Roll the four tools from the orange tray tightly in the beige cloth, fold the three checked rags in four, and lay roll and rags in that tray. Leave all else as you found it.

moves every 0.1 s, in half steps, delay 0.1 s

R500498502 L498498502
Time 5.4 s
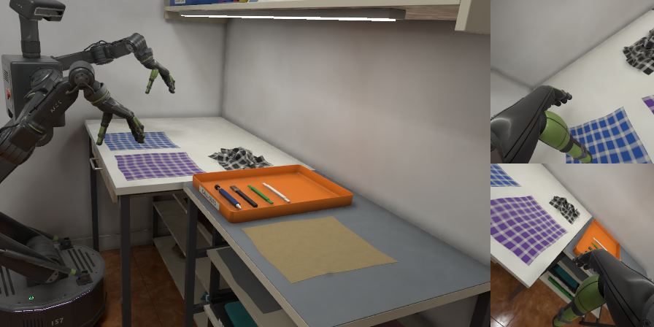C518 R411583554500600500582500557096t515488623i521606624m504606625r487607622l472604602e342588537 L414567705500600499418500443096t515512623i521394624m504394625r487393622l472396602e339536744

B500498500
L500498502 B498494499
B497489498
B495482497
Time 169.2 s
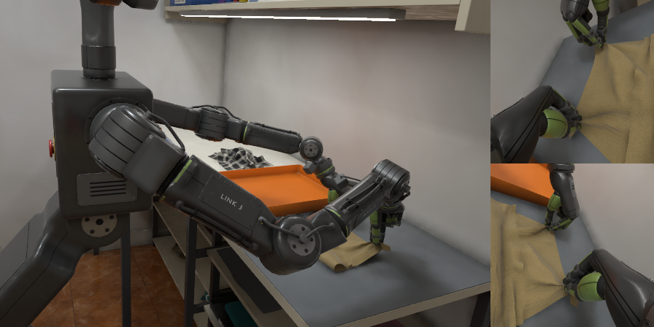C518 R589614481506600503533495594000t514540625i524550626m504549626r490543556l478542551e526583408 L578621522502600499406502534000t515463626i523451625m508451626r490460563l479461556e481564544

L489484504l500500498
R496496499 L489480504r500500497l500500498
R496494499 L487478503502498498500l500500498
R496494499 L485476501r500499497l500499498e492486519
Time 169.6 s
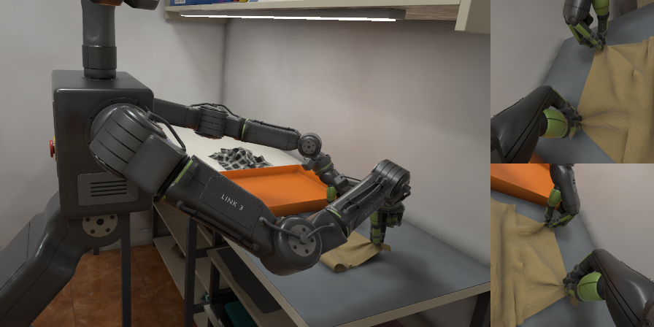C518 R589613480506600503533495594000t514540625i524550626m504549626r490543556l478542551e526584408 L576618522502600500406502534000t515463626i524452625m508451626r490460560l479460554e479562548

R494492499 L484476501502500498500r500499497l500499498e491482521
R494492499 L482476500503502497500l500499498
R492490498 L480476500503500495500r500499498
R490488498 L478476499503500495500l500499499
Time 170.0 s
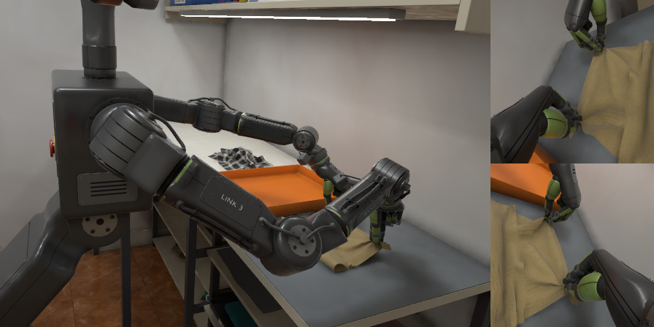C518 R589612480506600503534495594000t514540625i524550626m504549626r490543556l478542551e526583407 L574614522504600502406503534000t515463626i524452625m508451626r490459557l478459552e478559552

R489486496500500498500 L476476499503500495500r500499499
R485486493503500495500 L474478496503500495500r499498499
R479482491504500493500 L473478494503500495500
R475480493504500493500 L473478492504500493500
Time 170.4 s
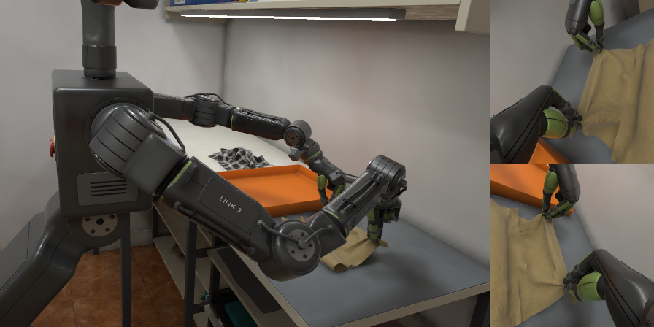C518 R586609479510599505533492594000t514540625i524550626m504549626r490543556l478542551e524585403 L568609521509599505406507534000t515463626i524452625m508451626r490457556l478458551e473557560

R473478492504500493500 L473478494502500492500
R475480491504500493500 L471478494502500492500
R477480491504500493500 L471478494504500493500
R477482491504500493500 L475480494504500493500
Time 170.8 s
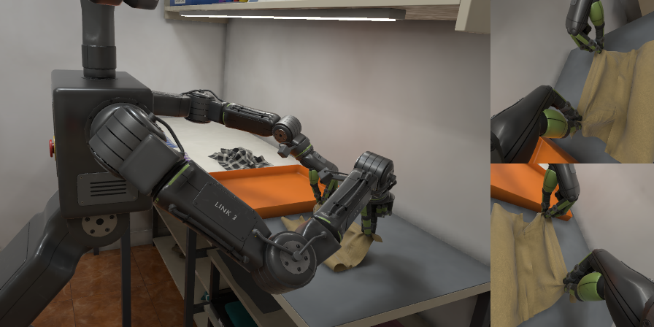C518 R581605477515599507533488594000t514540625i524550626m504549626r490543556l478542551e522587398 L563604520515599507407512534000t515463626i524452625m508451626r490457556l478458551e468555565

R481484494501500494500 L478486495503500495500
R487490495501500496500 L484490497503500497500e492492509
R492494498 L492494500
R496496499 L496496501
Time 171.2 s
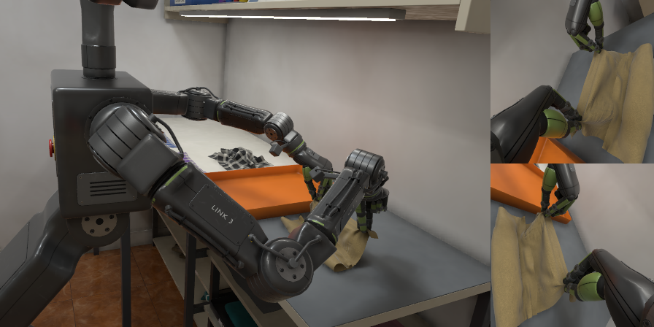C518 R578603476518598509533485593000t514540625i524550626m504549626r490543556l478542551e521588395 L560602519518598509407514534000t515463626i524452625m508451626r490457556l478458551e467554567

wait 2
R496496499
R494494499500500498500 L494496499500500498500
R493494496 L490494498
R487490495501500496500 L486490497501500496500
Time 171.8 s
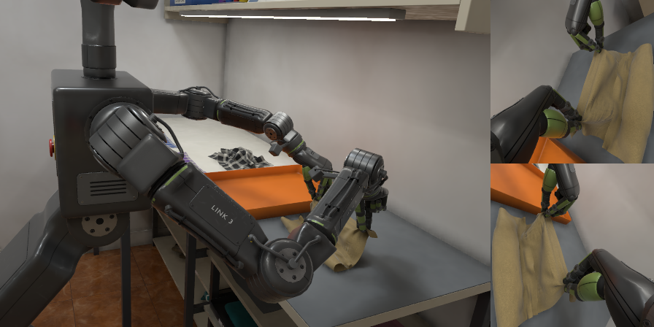C518 R578603476519598509533485593000t514540625i524550626m504549626r490543556l478542551e520588394 L560602519519598509407514534000t515463626i524452625m508451626r490457556l478458551e466554568

R483488492501498496500 L483486494
R481486492501500496500 L479484493503500497500
R479484491503500497500 L479484493503500497500
R479482491503500497500 L479484493503500497500
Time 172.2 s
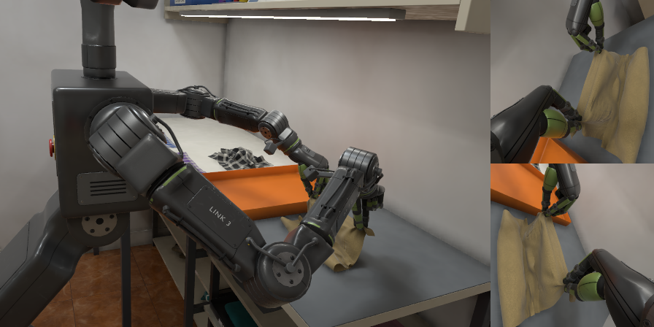C518 R575600474521597510532483593000t514540625i524550626m504549626r490543556l478542551e519589391 L557600518521597511408516534000t515463626i524452625m508451626r490457556l478458551e464553569

R480484489501500496500 L479482491501500496500
R480484489501500496500 L479484493501500494500
R481486492503500497500 L479486493
R483486492503500497500 L481486494502502498500
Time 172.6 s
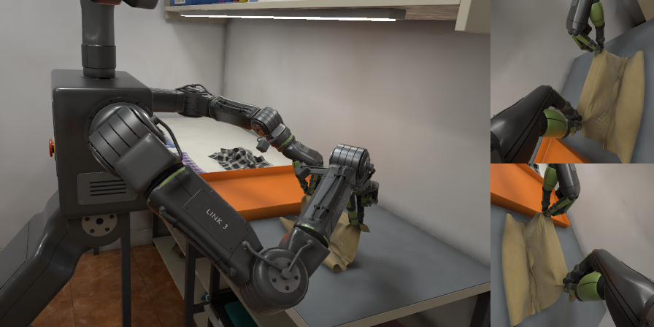C518 R571597472524596511531481593000t514540625i524550626m504549626r490543556l478542551e518589387 L553597516524596512408519535000t515463626i524452625m508451626r490457556l478458551e462553571

R485488495 L485486495502500498500
R485488495500500498500 L487488495500500498500
R485488495 L485488495500500498500
R485488495500500498500 L485488495500500498500
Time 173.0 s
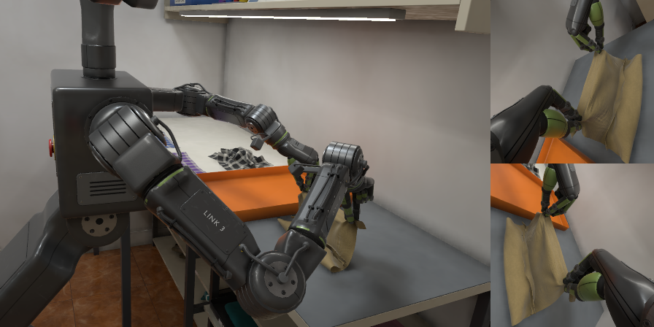C518 R568595471526596512531480593000t514540625i524550626m504549626r490543556l478542551e517589386 L550594515526596512408520535000t515463626i524452625m508451626r490457556l478458551e462553572

R485488493500500498500 L485488495500500498500
R485488493 L485490495502500498500
R487490495500500498500 L487490495
R490492498 L490492498500500498500
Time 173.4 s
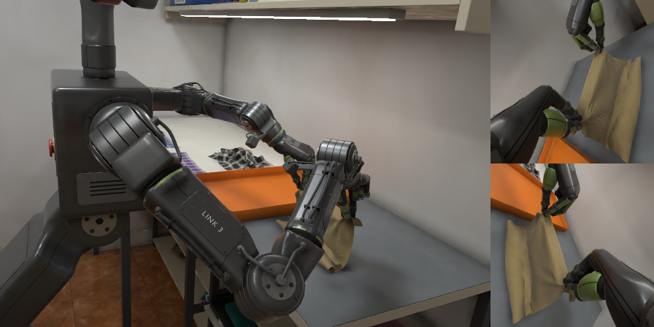C518 R566593469527595513531479593000t514540625i524550626m504549626r490543556l478542551e516589384 L548592513527595513409521535000t515463626i524452625m508451626r490457556l478458551e461552573

R494494499 L492494498
R496494499 Le500490502
hold
hold
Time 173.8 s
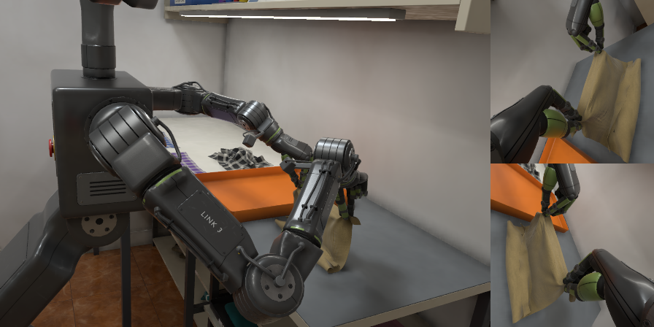C518 R565592469527595513531478593000t514540625i524550626m504549626r490543556l478542551e516589383 L546592513528595513409522535000t515463626i524452625m508451626r490457556l478458551e460551573

hold
hold
R494498499500500498500 L492498500
R489498496 L486498497
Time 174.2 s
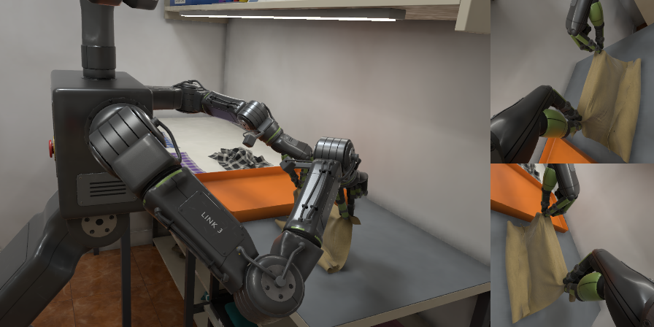C518 R565592469527595513531478593000t514540625i524550626m504549626r490543556l478542551e516589383 L546591513528595513409522535000t515463626i524452625m508451626r490457556l478458551e460551573

R479498491501500496500 L479498493500500498500
R474498488501498496500 L473498490503500497500
R470500485503498497500 L468500487503500495500
R468502485503500497500 L466502487503500495500
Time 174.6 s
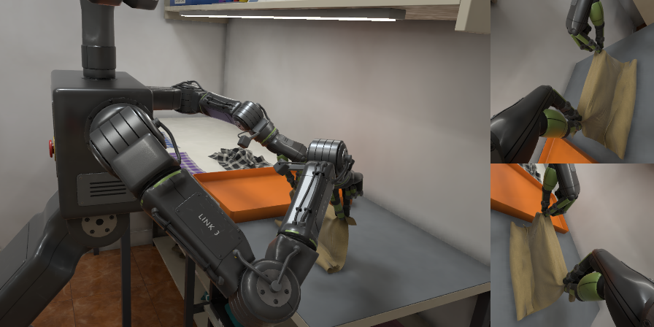C518 R561592467530595514530477593000t514540625i524550626m504549626r490543556l478542551e514590380 L543592511529595514409522535000t515463626i524452625m508451626r490457556l478458551e459551574

R468506485501500494500 L466506487503500495500
R468508487502500492500 L468508489504500493500
R470510487504500493500 L470510489504500493500
R470512487504500493500 L470512487503500495500
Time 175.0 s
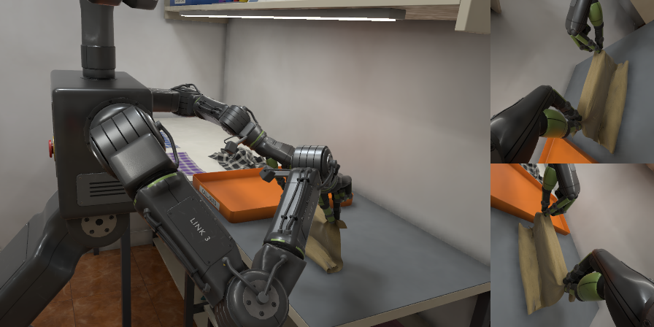C518 R555594464533593516529474592000t514540625i524550626m504549626r490543556l478542551e509591374 L536593508533593516410526536000t515463626i524452625m508451626r490457556l478458551e457554575

R470516487504500493500 L470516487503500495500
R472518488503500495500 L472518488502500492500
R474522488501500494500 L473520490502500492500
R476522489501500494500 L473522490503500495500
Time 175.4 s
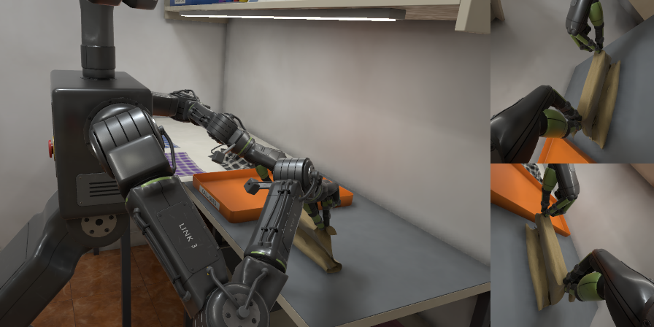C518 R549598461538590518528470591000t514540625i524550626m504549626r490543556l478542551e500594366 L530597505539590518412530536000t515463626i524452625m508451626r490457556l478458551e456560575

R475522491503498495500 L473522490503500495500
R475522491503498495500 L475522491503502495500
R477524491501500494500 L477524491503500495500e497518497
R479526491502500492500 L479526491503500495500
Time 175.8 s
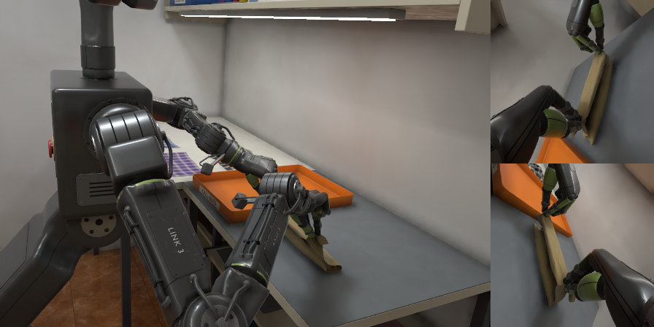C518 R545602459542589520526467591000t514540625i524550626m504549626r490543556l478542551e494595362 L526602503542589520413533537000t515463626i524452625m508451626r490457556l478458551e455564574

R481528492503500495500 L481526492501500494500
R483530494503500495500 L483528494503500495500
R484530497501500494500 L484530497503500495500
R487530495501500494500 L486530497503500495500
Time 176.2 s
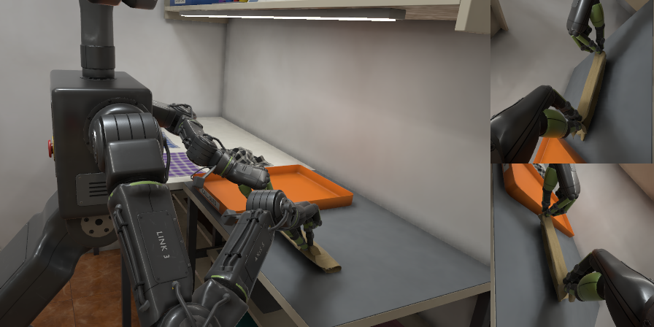C518 R541609457546586522525464590000t514540625i524550626m504549626r490543556l478542551e485597358 L522608502546586522415536538000t515463626i524452625m508451626r490457556l478458551e453571573

R489528496503500495500 L488528497501500494500
R492526498503500495500 L490526498501500494500
R496522501501500494500 L496522499503500495500
R498520502501500496500 L500520502
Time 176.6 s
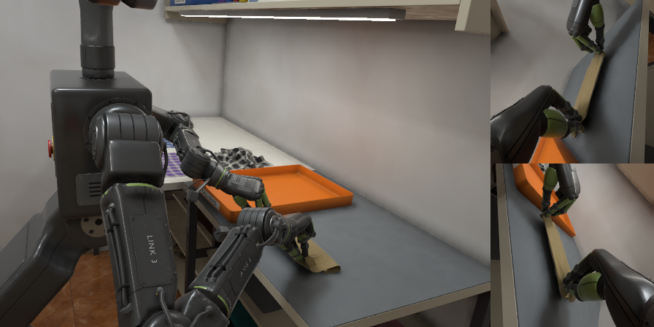C518 R539615457550584524523461589000t514540625i524550626m504549626r490543556l478542551e479599357 L520615501549584524416539539000t515463626i524452625m508451626r490457556l478458551e451576572

R500518500 L500520502500500498500
R502516500501498496500 L500516502501500496500e498504500
R502512502 L500510502e500502498
R500508502 L502506502
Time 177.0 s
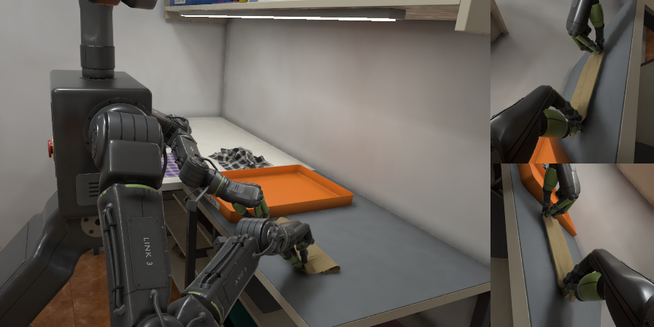C518 R540619457552582524522460589000t514540625i524550626m504549626r490543556l478542551e477600357 L521619501551582525417540539000t515463626i524452625m508451626r490457556l478458551e450578571

hold
hold
R498498500
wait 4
L500500502
hold
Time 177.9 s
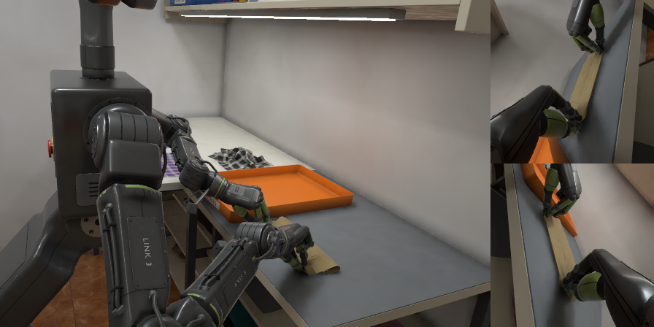C518 R540620457552582524522460589000t514540625i524550626m504549626r490543556l478542551e477600357 L521619501551582525417540539000t515463626i524452625m508451626r490457556l478458551e450578571

hold
hold
Rt502518493i498492497m501493496r500500501 Lt502479492i497507497m497507495r500500501
Rt501504498i500503500m502504499r500498503l501499503 Lt501492496i500496500m499496498r501502503l500500502
Rt501488499i501515501m502517500r500499505l501497505 L498496502t500507498i502484501m500485500r500502505l501502504
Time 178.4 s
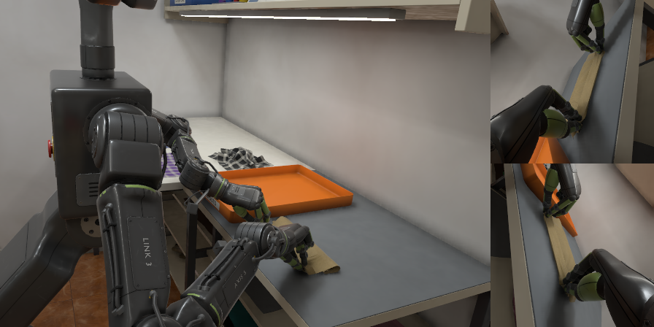C518 R540620457552582524522460589000t515540625i524550626m504549626r490543556l478542551e477600357 L521620501551582525417540539000t515463626i524452625m507451626r490457556l478458551e450578571

Rt500483499i500521500m502522500r500498505l500498504 Lt501514499i501481501m500480501r500502508l501503507
Rt500481499i500520499m501519500r500499504 Lt500517500i500482500m499482501r500501507
Rt500489500i499511499m500510500r500500502l500500502 Lt500510500i499489499m499491500
Rt500496500m500503500r500500502 Lt500503500i499496499m500498499l500500502
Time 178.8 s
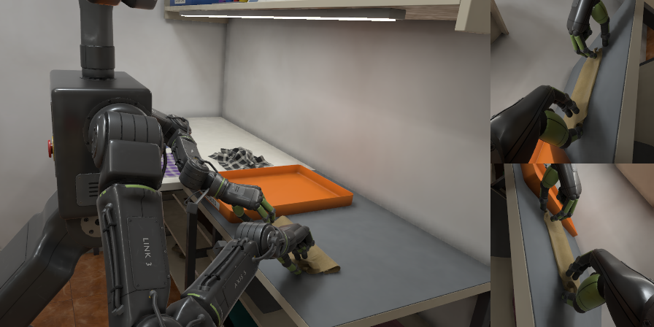C518 R540620457552582524522460589031t515524624i524570626m507570625r490541562l478539556e477600357 L521619502551582525417540539028t515475624i524433626m506431626r490460565l479461558e450578571

Rr500500502 Lr500500501
Rr500500502l501500502
Rt501498501r500500502
R498498500
R498496500r500499501l500500501
Rt501497500 L498496502
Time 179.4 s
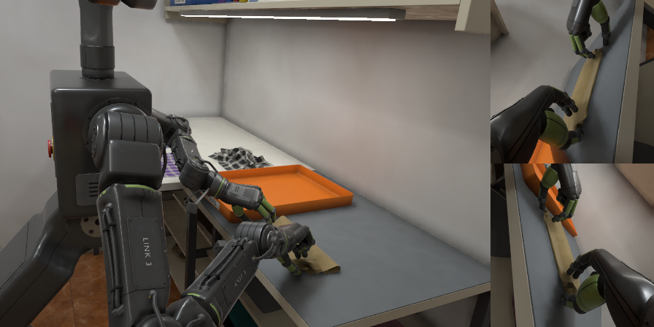C518 R540620457552582524522460589033t515523625i523571626m506572625r490541565l479539559e477599357 L521619502551582525417540539031t515476624i524431625m507431625r490460566l479461559e450578571

R498496498
R498494498 L496494501
R497492497t500499500 L493492503
R495490495500500502500t500501500 L491490504500500502500
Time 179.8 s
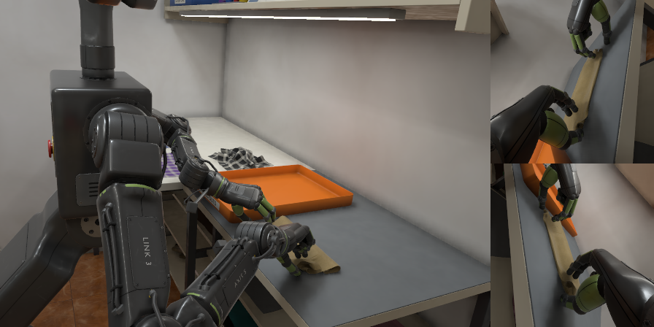C518 R540619456552582524522460589036t515521625i523571626m506572625r490540566l479539559e477599357 L521619502551582525417540539031t515476624i524431625m507431625r490460566l479461559e450578572

R494488490499502506500 L487488503499500506500
R492484488496502507500 L483486502496500507500
R491482486496500507500 L483486502496500507500
R492480488496502507500 L484482507496498507500
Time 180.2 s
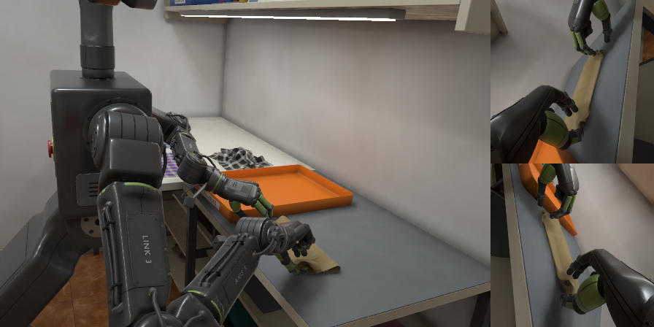C518 R538617454548585523524462589035t516522625i523571626m506572625r490540566l479539559e478595354 L518616502548585523416537539031t515476624i524431625m507431625r490460566l479461559e449575573

R496478491497506512500 L484478509494496509500
R499470494499512516500 L483474513491494512500
R500466498498518520500 L486468519488492516500
R502462502497522522500 L485464521486490519500e496458518
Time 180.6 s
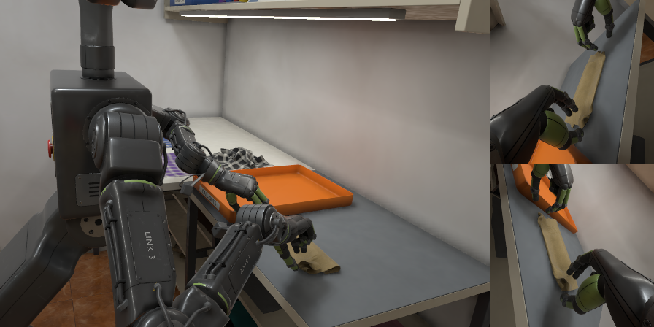C518 R537613452542589519531466589035t516522625i523571626m506572625r490540566l479539559e481594354 L515613504542588521412533535031t515476624i524431625m507431625r490460566l479461559e448573575

R503460503499524524500 L485462523486488519500
R505458503499526524500 L485462523488488520500
R503460503499524524500 L485464521488488518500
R502468502498520520500 L488470518489490514500
